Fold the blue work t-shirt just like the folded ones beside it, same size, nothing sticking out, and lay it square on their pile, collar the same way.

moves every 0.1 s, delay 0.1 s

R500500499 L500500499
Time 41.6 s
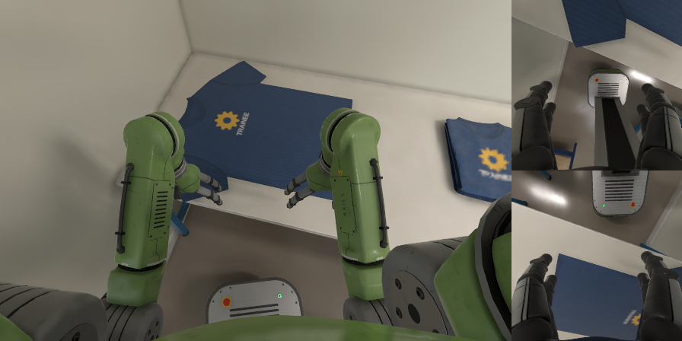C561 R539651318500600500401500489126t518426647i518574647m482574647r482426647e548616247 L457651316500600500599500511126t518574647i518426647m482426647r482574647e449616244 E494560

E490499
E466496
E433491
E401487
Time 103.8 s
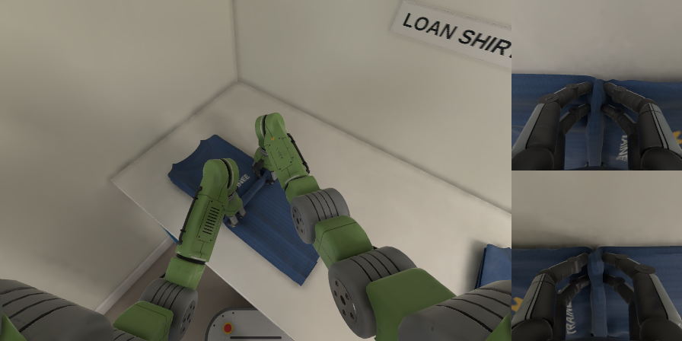C556 R510696379500600500578500437018t518482646i518516646m482516646r482484646e532621305 L478696339500600500422500563018t518518646i518483646m482484646r482517645e456645265 E500556

Rt500505499i500493498m500493498r500507498 Lt500495499i500508498m500507498r500493499
Rt500513495i500483493m500483493r500517493 Lt500487495i500520492m500519492r500481493
Rt500519492i500474488m500475488r500526488 Lt500480491i500529486m500529486r500472486
Rt500513494i500481491m500481491r500520491 Lt500487495i500518492m500519492r500482492
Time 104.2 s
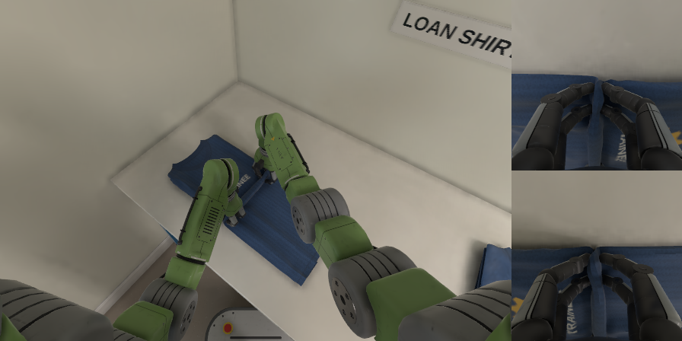C556 R510696379500600500578500437006t518488644i518510643m482511644r482489644e532621305 L478696338500600500422500563003t518511644i518492643m482490644r482510644e456645265 E500556

Rt500512495m500481492 Lt500491497i500513495m500516494r500485494
Rt500514494i500481491m500479490r500522490 Lm500515494
Rt500518491i500476487m500474486r500526486 Lt500488495i500517492m500519491r500482491
Rt500520490i500473485m500471484r500529483 Lt500484492i500522488m500524487r500476487
Rt500521489i500472483m500470483r500530482 Lt500481490i500526485m500527484r500473484
Lt500480489i500528483m500530482r500470482
Lt500479489i500529483
hold
Lr500469482
Li500529482
hold
Lm500530481
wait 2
R501499499 L500500499
R501498499 L500498499
R501495499 L500495499
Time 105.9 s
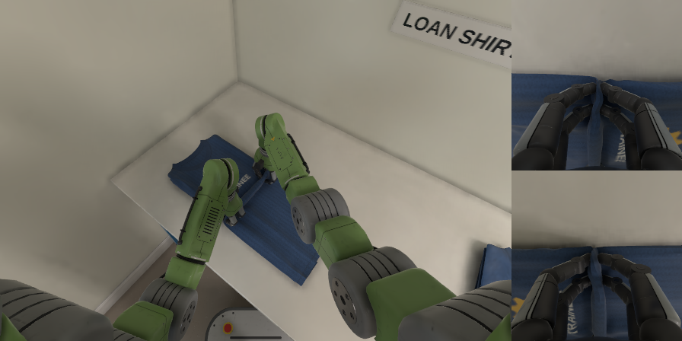C556 R510696378500600500578500437003t518489644i518508643m482510644r482490644e532621305 L478696338500600500422500563001t518510645i518493644m482492644r482509644e456645265 E500556

R500491499r500531482 L500492499
R500487499 L500488499
R500484499 L500485499
R500482499 L500483499
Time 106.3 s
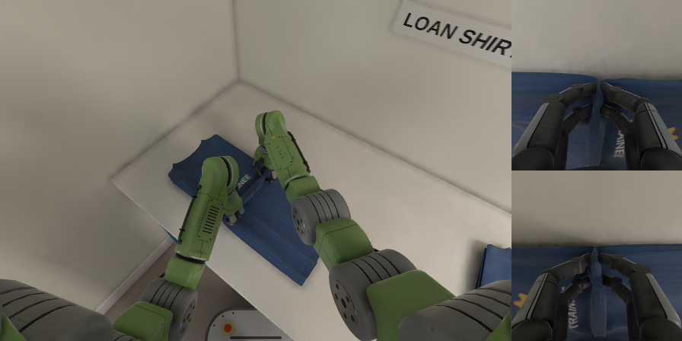C556 R510693378500600500578500437003t518489644i518508643m482510644r482490644e532621304 L478693338501600500422500563001t518510645i518493644m482492644r482509644e456644265 E500556

R500480499 L500480499
R500477499 L500477499
R501475499 L501475499
R501475499 L501475499
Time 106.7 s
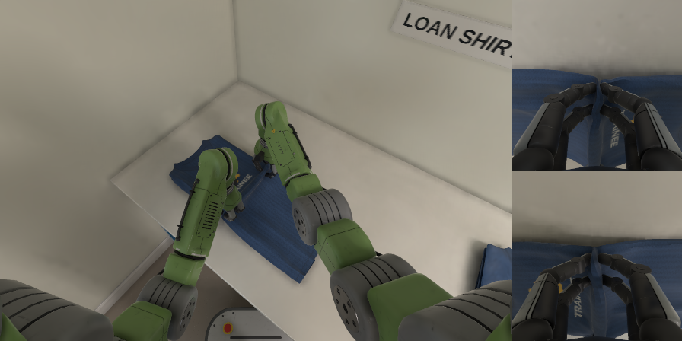C556 R510684378500600501578501437003t518489644i518508643m482510644r482490644e532619304 L478684338501600500422500563001t518510645i518493644m482492644r482509644e456642266 E500556

R500474499 L500475499
R500474499e499495503 L500475499r500469481e501483504
R500475499 L500475499
R500475499 L500475499
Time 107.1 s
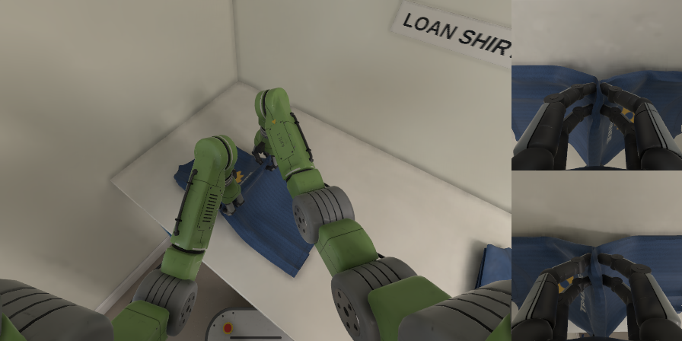C556 R510673378500600501578501437003t518489644i518508643m482510644r482490644e532617304 L478673338501600500422500563001t518510645i518493644m482492644r482509644e456635268 E500556

R500475499 L500476499
R501476499 L500477499
R501478499 L500478499
R500481499 L500481499
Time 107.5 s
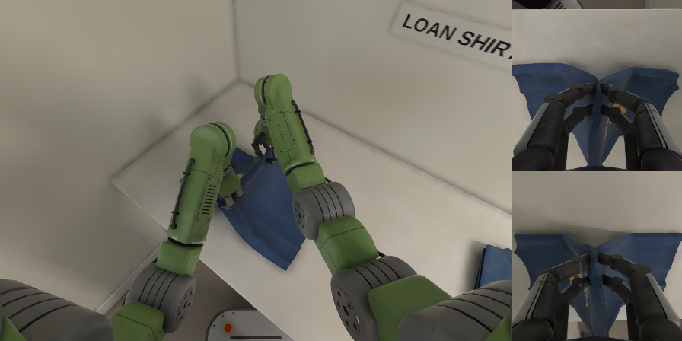C556 R510663378500600500578501437003t518489644i518508643m482510644r482490644e532613305 L478663338501600500422500563001t518510645i518493644m482492644r482509644e457627269 E500556

R500484499 L500484499
R500487499 L500487499
R500490499 L500490499
R500493499 L500494499
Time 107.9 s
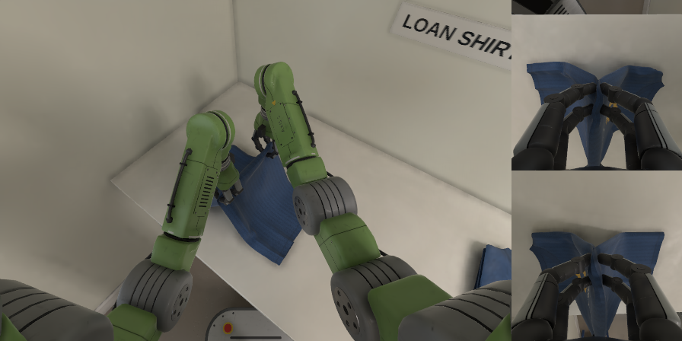C556 R510657378500600500578500437003t518489644i518508643m482510644r482490644e532610306 L478657338500600500422500563001t518510645i518493644m482492644r482509644e457622269 E500556

R501495499 L501496499
L501497499
hold
hold
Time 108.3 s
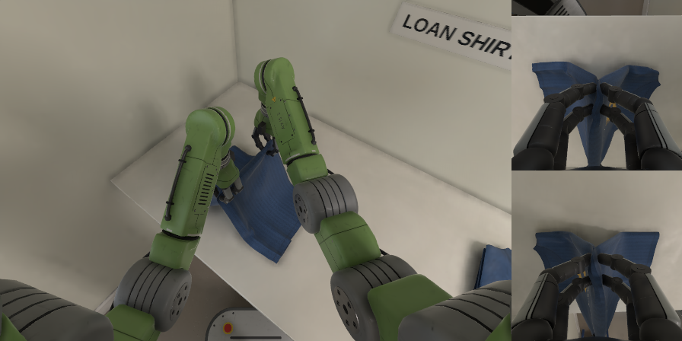C556 R510655378500600500578500437003t518489644i518508643m482510644r482490644e532609306 L478655338500600500422500563001t518510645i518493644m482492644r482509644e457620269 E500556

hold
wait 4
R500496498 L500496499
R500490498e500483500 L500490499e499483498
R500482499e499474501 L500482498e500475499
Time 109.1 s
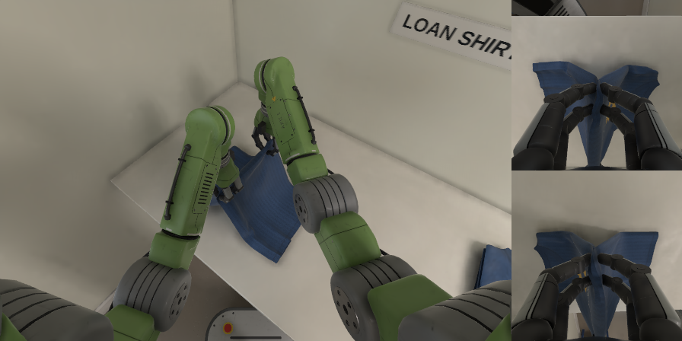C556 R510654378500600500578500437003t518489644i518508643m482510644r482490644e532609306 L478654338500600500422500563001t518510645i518493644m482492644r482509644e457620269 E500556

R500475499e500472501 L500476498e500474500
R501472498e500473502 L500472498e500473501
R501470498e500473502 L500470499e501472502
R501472499e499474502 L500473499e501474502
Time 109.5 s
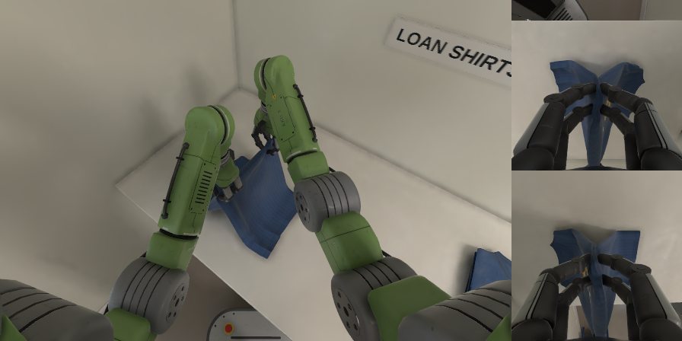C556 R510653378500600500578500437003t518489644i518508643m482510644r482490644e532606305 L478653338500600500422500563001t518510645i518493644m482492644r482509644e457617268 E500556

R500476499e499476502 L500476499e501477502
R500479499e499479502 L500480499e500480501
R500485499e500483501 L500486499e500484501
L500493498e500492500
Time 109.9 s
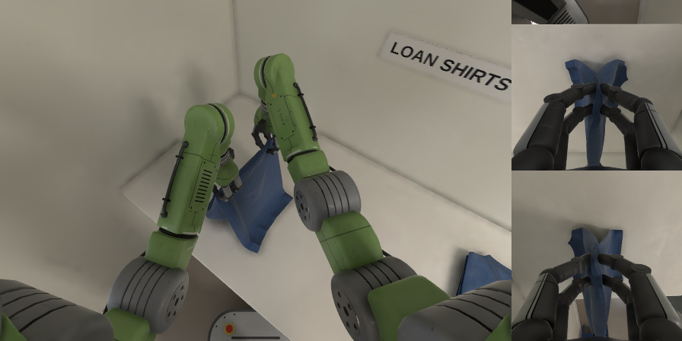C556 R510653378500600500578500437003t518489644i518508643m482510644r482490644e532606305 L478653338500600500422500563001t518510645i518493644m482492644r482509644e457617268 E500556

Le501498500
L501499499
hold
hold
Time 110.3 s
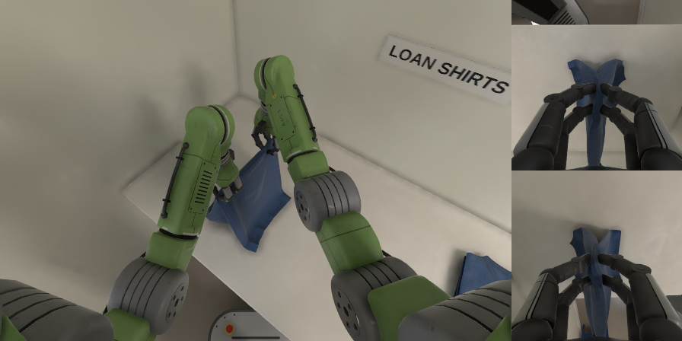C556 R510654378500600500578500437003t518489644i518508643m482510644r482490644e532606305 L478654338500600500422500563001t518510645i518493644m482492644r482509644e457617268 E500556

hold
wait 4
R500498499 L500498499
R500496499 L500497499501500501500
R500494499501500501500 L500495500
